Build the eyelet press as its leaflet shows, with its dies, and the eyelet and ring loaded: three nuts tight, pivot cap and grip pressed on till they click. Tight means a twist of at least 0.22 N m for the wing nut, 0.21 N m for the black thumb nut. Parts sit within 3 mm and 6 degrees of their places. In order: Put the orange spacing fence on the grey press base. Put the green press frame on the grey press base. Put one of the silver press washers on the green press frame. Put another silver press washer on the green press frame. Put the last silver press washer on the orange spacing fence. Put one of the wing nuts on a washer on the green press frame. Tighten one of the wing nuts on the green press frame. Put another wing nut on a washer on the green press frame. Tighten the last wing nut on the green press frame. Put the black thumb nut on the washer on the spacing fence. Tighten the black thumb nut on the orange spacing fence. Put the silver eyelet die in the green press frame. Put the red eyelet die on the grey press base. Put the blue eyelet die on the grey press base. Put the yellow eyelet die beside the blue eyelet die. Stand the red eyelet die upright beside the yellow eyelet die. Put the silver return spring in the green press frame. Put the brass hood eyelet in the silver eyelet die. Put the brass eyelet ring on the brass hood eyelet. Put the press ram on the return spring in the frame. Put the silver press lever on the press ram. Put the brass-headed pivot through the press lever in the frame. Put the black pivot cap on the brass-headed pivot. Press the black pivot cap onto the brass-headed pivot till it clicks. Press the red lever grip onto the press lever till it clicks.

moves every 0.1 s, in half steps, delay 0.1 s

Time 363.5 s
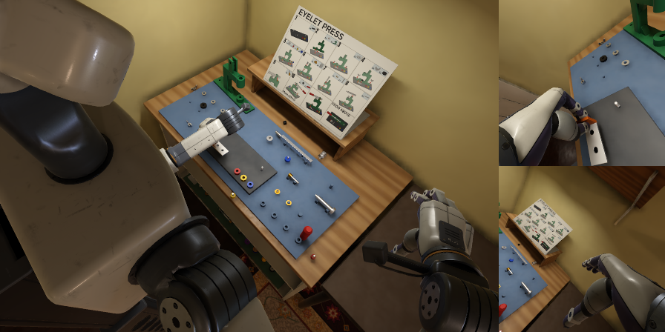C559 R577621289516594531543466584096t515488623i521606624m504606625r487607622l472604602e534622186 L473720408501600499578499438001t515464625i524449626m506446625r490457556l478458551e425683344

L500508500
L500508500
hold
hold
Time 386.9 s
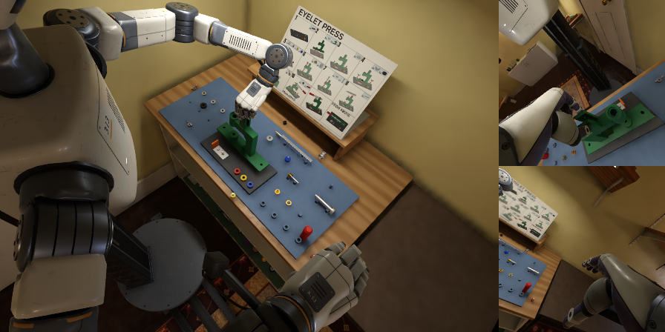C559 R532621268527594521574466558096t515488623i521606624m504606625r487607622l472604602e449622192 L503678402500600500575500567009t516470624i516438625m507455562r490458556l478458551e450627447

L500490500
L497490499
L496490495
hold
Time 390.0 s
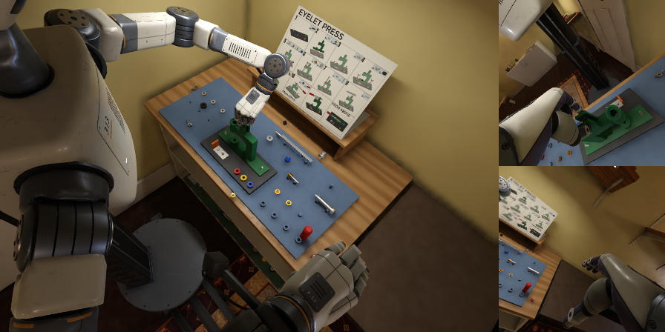C559 R532621268527594521574466558096t515488623i521606624m504606625r487607622l472604602e449622192 L503686403500600499575500566009t516470624i516438625m507455562r490458556l478458551e450630446

L498496496t500502500i500498500
Lt500503500i500496500
Lt500509499i500490499m500500502r500501502l500501501
Lt499512499i500486500m500501506r500503503l501503503
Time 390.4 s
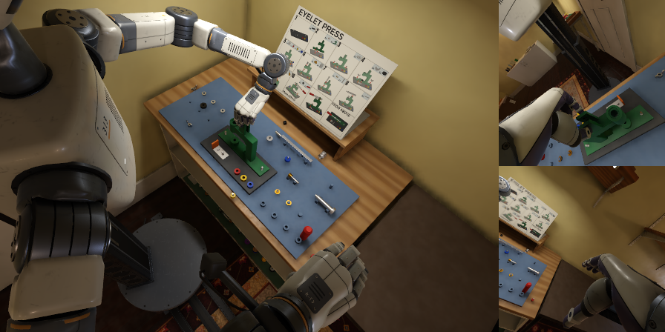C559 R532621268527594521574466557096t515488623i521606624m504606625r487607622l472604602e449622192 L502686402501600499575500566015t516474625i515435625m507455562r490458556l478458551e450630446

Lt499509499i500490500r500501506l500502505
Lt499503500i500497500m500500506r500501504
Lm500500506r500500503l500500502
Lt500498501r500500502l501500502
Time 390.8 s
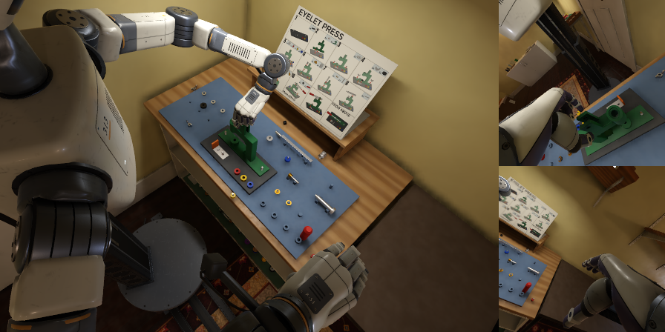C559 R532621268527594521574466557096t515488623i521606624m504606625r487607622l472604602e449622192 L502686402501600499575500566030t515484624i515423625m507456569r490460561l478461555e450630446

Lm500501504r500500502
L500498500r500500502
L500492500r500500502l500500502
L500484500r500500502
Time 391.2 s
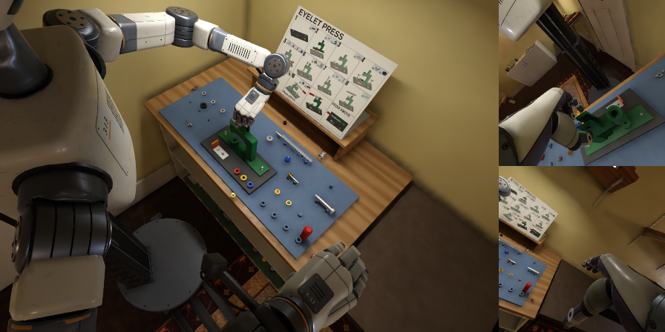C559 R532621267527594521574466557096t515488623i521606624m504606625r487607622l472604602e449622192 L502686402500600500575500566027t515482625i515424625m507457574r490460564l479461557e450630446

L500474500l500500502
L500466500r500500501e501480508
L500468500
L501482502
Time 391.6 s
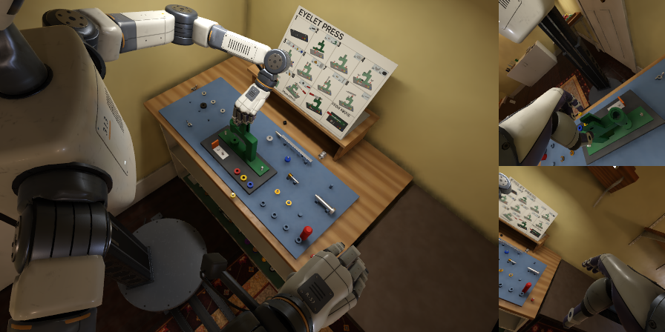C559 R532621268527594521574466558096t515488623i521606624m504606625r487607622l472604602e449622192 L502681402501600500575500566027t515482625i515424625m507457574r490460566l479461559e450628447

hold
hold
hold
hold
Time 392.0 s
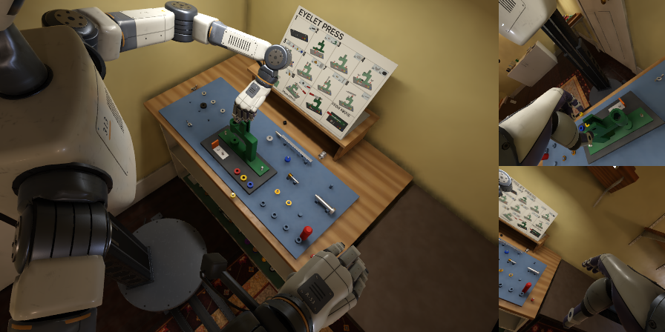C559 R532621268527594521574466557096t515488623i521606624m504606625r487607622l472604602e449622192 L502679402500600500575500566027t515482625i515424625m507457574r490460566l479461559e450626448

hold
hold
L501502502
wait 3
Lt500501500i500499501
Lt499505501i499493502
Lt499515501i499483501
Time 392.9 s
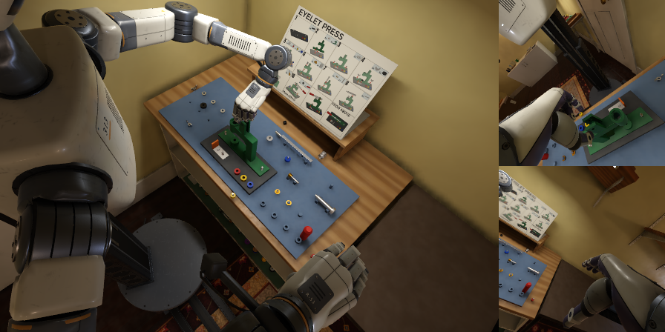C559 R532621267527594521574466558096t515488623i521606624m504606625r487607622l472604602e449622192 L503679403500600500575500566028t515483625i515423626m507457574r490460566l479461559e450627448

Lt500524500i500476499
Lt501524498i501478497
hold
Lt500507498
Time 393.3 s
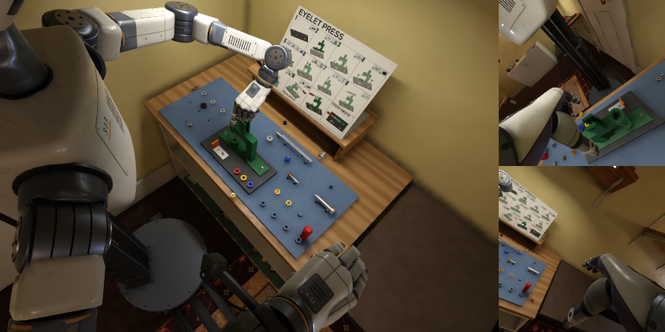C559 R532621268527594521574466558096t515488623i521606624m504606625r487607622l472604602e449622192 L503679403500600500575500566066t515508624i515397625m507457574r490460566l479461559e450627448

hold
hold
L493514518495486504500t500489502i500509502
L486526539490470507500i499511502
L478540560482452510500t500487501i499512501
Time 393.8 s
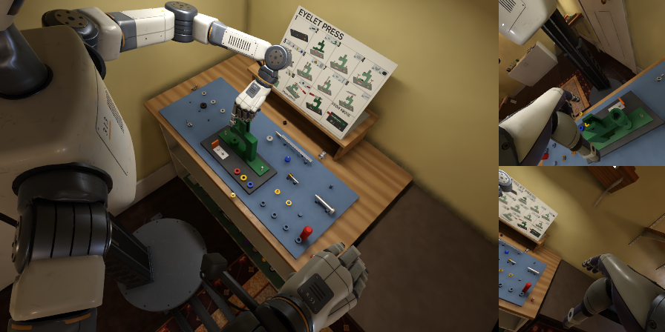C559 R532621267527594521574466557096t515488623i521606624m504606625r487607622l472604602e449622192 L503679403500600499575500566071t515512623i516394624m507457574r490460566l479461559e449627448

L474544567478442509500t500491497i500511494
L472546568475434508500t500491493i500510491
L475542563474430505500t500490487i501512483
L475538558477430501500t501490485i501511487e404504530
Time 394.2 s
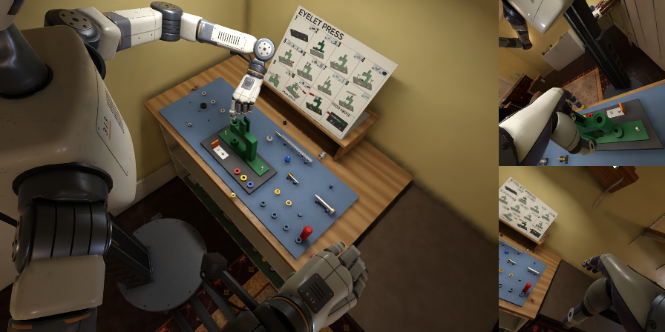C559 R532621268527594521574466558096t515488623i521606624m504606625r487607622l472604602e449622192 L497688415496599484543516589044t515494622i515414621m507457574r490460566l479461559e435631454

L474538557480428498500t501489488i501510492e401498527
L474538552482428494500t500495496i499500500e399492523
L473538549486428493500t500490496i501507497m500500498r500500498l500500498
L475538548492426492500t500496499i500503499m499500500r499500500l501500500
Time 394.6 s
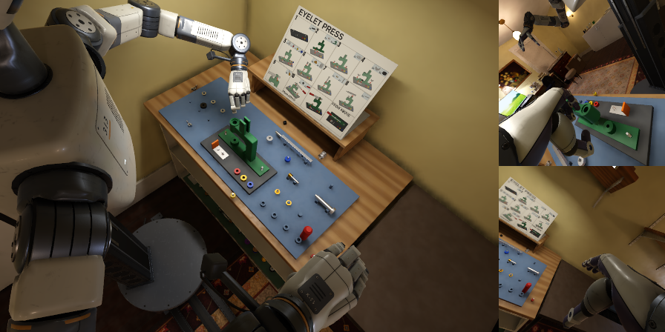C559 R532621268527594521574465557096t515488623i521606624m504606625r487607622l472604602e449622192 L493696426508595470497530595026t516482608i516426608m507457574r490460566l479461559e416631459

L478534540497432493500t501493497i502510496m500500499r500500499l500500499
L485524526499454494500t501501500i500500501m500500501r500500501l500500501
L493508509t501497499i501505499m500500499r500499500l500500499
Lt500502501i499496502m500500501r500500501l500500501
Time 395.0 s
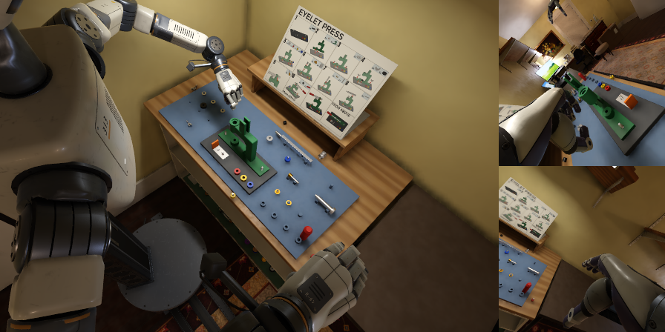C559 R532621268527594521574465558096t515488623i521606624m504606625r487607622l472604602e449622192 L489702433524593474460534585016t517476606i517432606m506457574r490460565l479461559e399628461

L502500499
hold
hold
Le491516493
